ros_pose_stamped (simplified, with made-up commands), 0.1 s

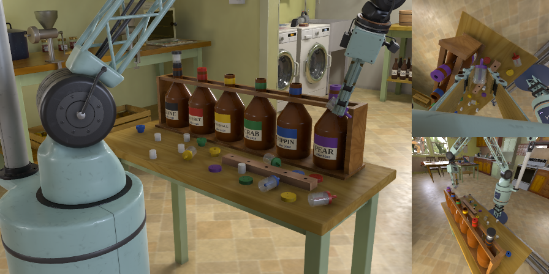R 781 -194 259, 8 33 -94, -92 -33 -20, 36. Camera -403 -779 586, 68 66 -32, 69 -73 -3
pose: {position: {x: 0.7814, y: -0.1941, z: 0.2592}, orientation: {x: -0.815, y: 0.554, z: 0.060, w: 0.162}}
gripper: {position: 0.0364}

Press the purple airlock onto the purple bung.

pose: {position: {x: 0.7910, y: -0.1874, z: 0.2842}, orientation: {x: -0.773, y: 0.586, z: 0.114, w: 0.214}}
gripper: {position: 0.0274}
